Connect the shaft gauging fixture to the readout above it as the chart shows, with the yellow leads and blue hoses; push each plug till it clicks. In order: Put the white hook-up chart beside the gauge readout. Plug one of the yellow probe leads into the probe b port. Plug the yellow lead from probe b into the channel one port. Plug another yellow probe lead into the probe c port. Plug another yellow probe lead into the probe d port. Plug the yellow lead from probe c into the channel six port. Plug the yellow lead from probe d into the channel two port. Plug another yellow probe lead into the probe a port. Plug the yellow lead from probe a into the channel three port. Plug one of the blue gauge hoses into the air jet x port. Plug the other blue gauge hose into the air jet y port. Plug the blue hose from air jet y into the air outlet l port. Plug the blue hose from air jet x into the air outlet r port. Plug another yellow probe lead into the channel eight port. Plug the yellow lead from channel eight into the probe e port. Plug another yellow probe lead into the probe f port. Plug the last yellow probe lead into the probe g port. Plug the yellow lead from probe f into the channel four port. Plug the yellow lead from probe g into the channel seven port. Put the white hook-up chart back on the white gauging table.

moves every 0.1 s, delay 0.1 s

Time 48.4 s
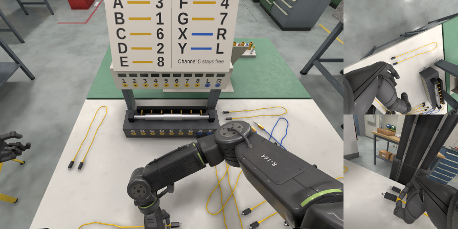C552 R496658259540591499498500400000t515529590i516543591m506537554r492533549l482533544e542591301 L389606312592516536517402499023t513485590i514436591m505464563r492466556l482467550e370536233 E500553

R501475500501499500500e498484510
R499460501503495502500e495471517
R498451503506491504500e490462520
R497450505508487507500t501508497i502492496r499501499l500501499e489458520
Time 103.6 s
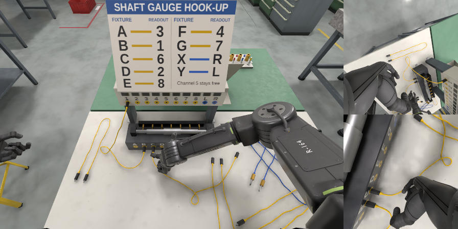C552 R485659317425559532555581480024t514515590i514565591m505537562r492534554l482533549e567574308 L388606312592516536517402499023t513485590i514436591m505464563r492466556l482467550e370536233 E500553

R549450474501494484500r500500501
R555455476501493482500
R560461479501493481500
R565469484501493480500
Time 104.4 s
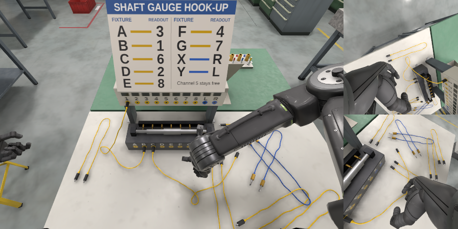C552 R521637306449582525584554492023t514515590i514565591m505537562r492534555l482533550e585550307 L388606312592516536517402499023t513485590i514436591m505464563r492466556l482467550e370536233 E500553

R568517513502493477500
R563528519503493477500
R558537522503494478500
R551546523503494478500
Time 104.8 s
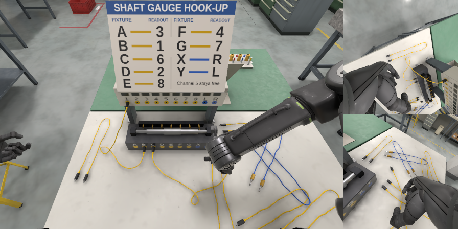C552 R542643310468592523594533500023t514515590i514565591m505537562r492534555l482533550e587547307 L388606312592516536517402499023t513485590i514436591m505464563r492466556l482467550e370536233 E500553

R543553522503494479500e484538505
R533560518503494481500e479549504
R523562514503495483500e477555501
R514558508502496488500
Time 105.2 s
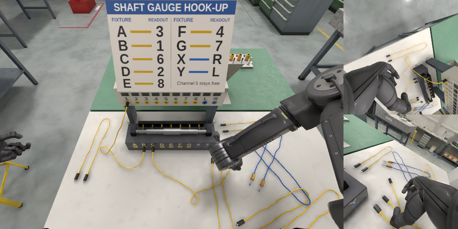C552 R555660317486596525599512507023t514515590i514565591m505537562r492534555l482533550e581560308 L388606312592516536517402499023t513485590i514436591m505464563r492466556l482467550e370536233 E500553

R508549504
R504532501501499496500
hold
hold
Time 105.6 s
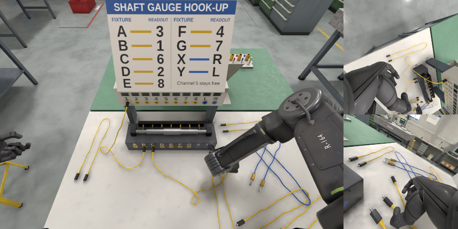C552 R558674318494597525599504509023t514515590i514565591m505537562r492534555l482533550e576570307 L388606312592516536517402499023t513485590i514436591m505464563r492466556l482467550e370536233 E500553

R501502499
hold
hold
hold
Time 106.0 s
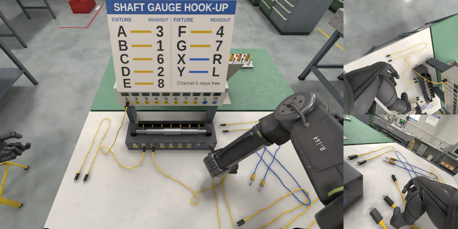C552 R558675318495596526600503509023t514515590i514565591m505537562r492534555l482533550e576571307 L388606312592516536517402499023t513485590i514436591m505464563r492466556l482467550e370536233 E500553

R500503499502503502500t500502500i500497500
R499506499504507503500t500504500i500495500
R499510499507511505500
R499512498510515507500i500495500
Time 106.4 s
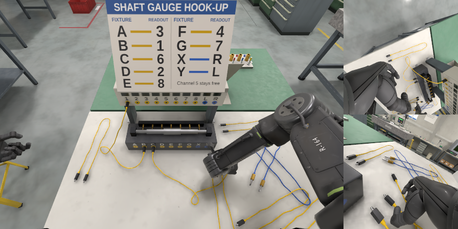C552 R558677319494595529600505504018t514518590i514561591m505537562r492534555l482533550e576573306 L388606312592516536517402499023t513485590i514436591m505464563r492466556l482467550e370536233 E500553

R500513498511517507500t500502500i500495500
R500514498510516507500t501502500i501495500
R500518498507512505500t501503500i501495500
R500520498t501503500i501495500
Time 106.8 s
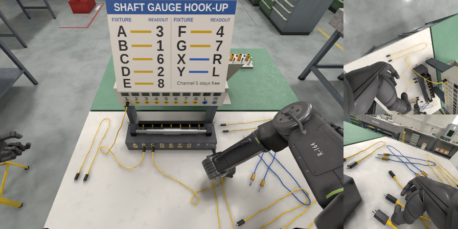C552 R557681319493591540598513488013t514520590i515555592m505537562r492534555l482533550e577578304 L388606312592516536517402499023t513485590i514436591m505464563r492466556l482467550e370536233 E500553

R501516499502503502500t500503500i500495500
R501509499t500503500i500495500
Rt500503500i500495500
Rt500504500i500496501
